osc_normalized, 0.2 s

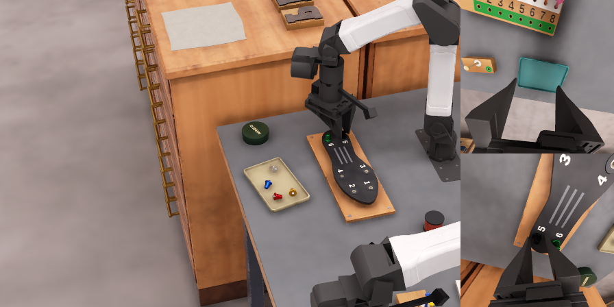R 288 -375 828, 0 0 -100, 80 60 0, 28. L 396 294 889, 1 -4 -100, -4 100 -4, 75. Camera 725 1032 2048, -8 -75 -66, -99 16 -6

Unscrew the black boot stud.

[-0.009, -0.004, 0.001, -0.007, 0.011, -0.002, 0.94, 0.000, 0.000, 0.000, 0.000, 0.000, 0.000, -1.00]
